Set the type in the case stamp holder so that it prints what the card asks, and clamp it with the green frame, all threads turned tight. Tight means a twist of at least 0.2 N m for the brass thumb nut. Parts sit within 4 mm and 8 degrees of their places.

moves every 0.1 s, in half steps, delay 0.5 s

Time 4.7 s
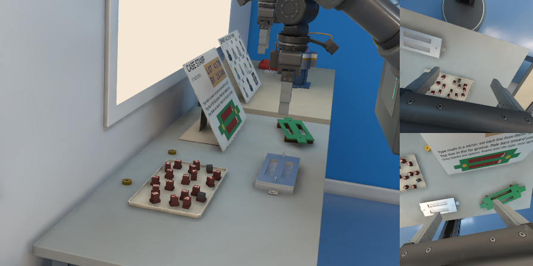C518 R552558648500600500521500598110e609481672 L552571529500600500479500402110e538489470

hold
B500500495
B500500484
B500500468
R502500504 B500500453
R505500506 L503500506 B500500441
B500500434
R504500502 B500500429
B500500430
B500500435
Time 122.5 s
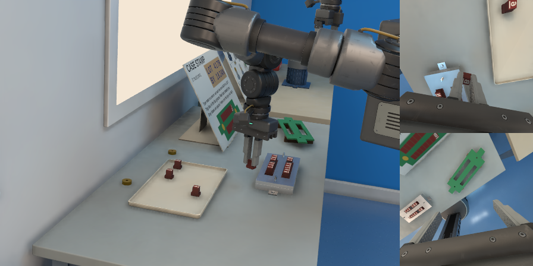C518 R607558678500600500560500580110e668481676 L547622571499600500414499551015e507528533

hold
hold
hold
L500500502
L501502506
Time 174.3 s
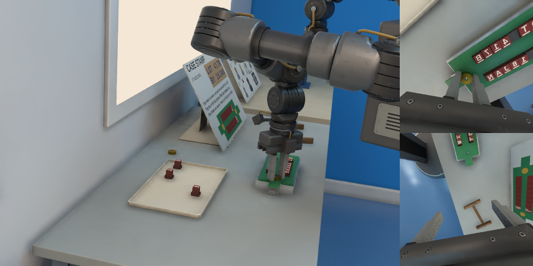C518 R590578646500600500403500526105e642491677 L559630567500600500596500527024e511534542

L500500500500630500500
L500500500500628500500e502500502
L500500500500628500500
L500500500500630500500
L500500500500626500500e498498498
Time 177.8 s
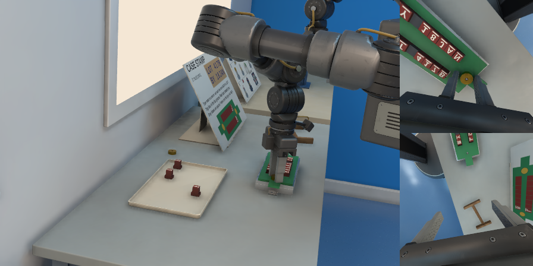C518 R590578646500600500403500526105e641491677 L559631567500600500545500410033e511534543

L500500500500370500500e502494504
L502500500500370500500
L500500500498370500500
L500500500498368500500
L500500500500370500500e502498502
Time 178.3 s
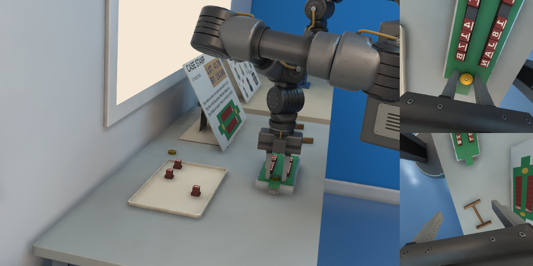C518 R590578646500600500403500526105e642491677 L559630567500600500600500501033e511534542

L500500498500372500500
L500500500500370500500
L500500500500370500500
L500500500500370500500e502500502
L500500500498370500500
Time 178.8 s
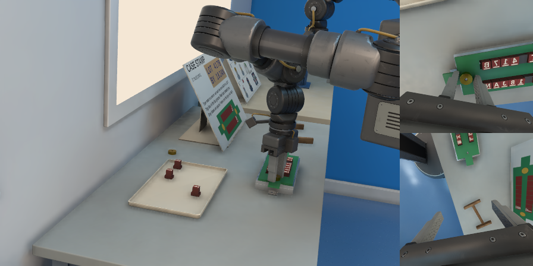C518 R590578646500600500403500526105e641491677 L559631567500600500543500591033e511534542

L500498500498370500500
L500500500500368500500e500498500
L502500500500370500500
L500500500500386500484
L500500500500470500500
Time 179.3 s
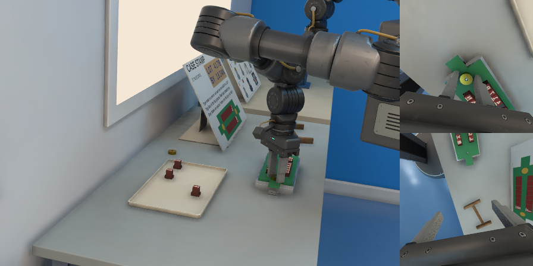C518 R590578646500600500403500526105e642492677 L559631567500600500438500578033e511534542

L500500500500560500500e498498498
L500500500500616500500
L500500500500628500500
L500500500500630500500e500496502
L500500500500632500500
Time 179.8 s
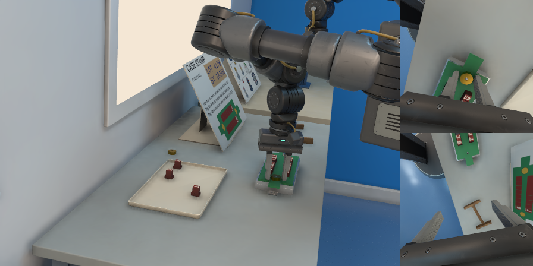C518 R590578646500600500403500526105e642492677 L559631567500600500400500501026e511534542

L500500500500630500500
L500500500500630500500
L500500500500630500500e500500500
L500500500500630500500
L500500500500632500500
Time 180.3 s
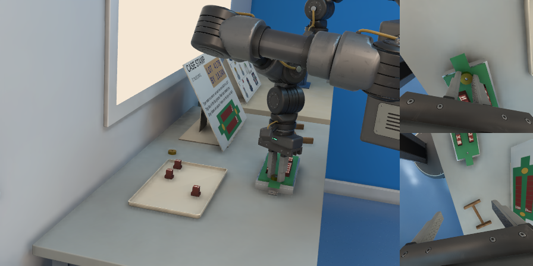C518 R590578646499600500403499526105e641491677 L559631567500600500452500588023e511533543

L500500500500632500500e498500498
L500500500500630498500
L500500500500626498500e500498498
L500500500500606500500
L500500500502582500500
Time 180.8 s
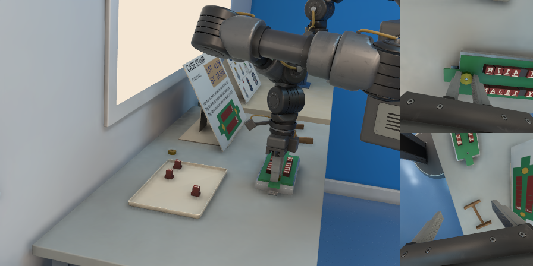C518 R590578646500600500403500526105e642491677 L559631567500600500558500581023e511534543

L500500500500568500500
L500500500500564500500
L500500500500562500500e500498500
L500500500500564500500
L500500500500564500500
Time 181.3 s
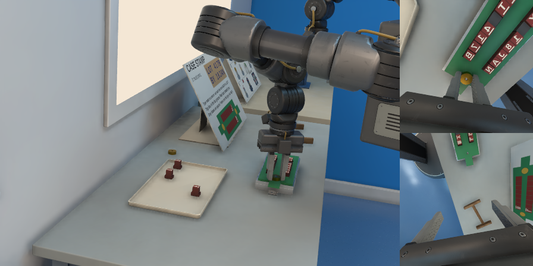C518 R590578646500600500403500526105e642491677 L559631567500600500600500499023e511534543

L500500500500564500500
L500500500500562500500e500494502
L500500500500562500500
L500500500500564500500
L500500500500562500500
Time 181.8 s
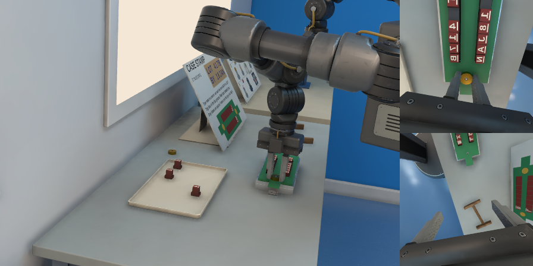C518 R590578646500600500403500526105e642492677 L559631567500600500584500446023e511534542

L500500500500496500504
hold
hold
L500500500500496500500
hold
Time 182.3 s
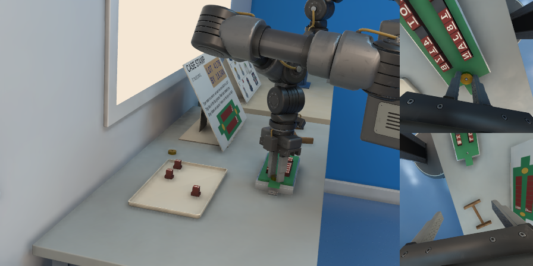C518 R590578646500600500403500526105e641491677 L559631567500600500545500411024e511534543

L500500500500500500500
L500500500500532500500
L500500500500574500500e500498500
L500500500500602500500
L500500500500610500500
L500500500500590500500
L500500500500558500510e500494502
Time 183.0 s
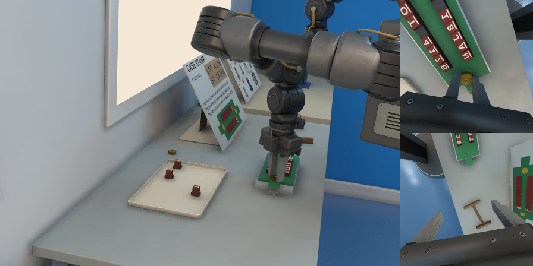C518 R590578646500600500403500526105e641491677 L559631567500600500554500416024e511534543

L500500500500528500509
hold
hold
L500498500
L500482500
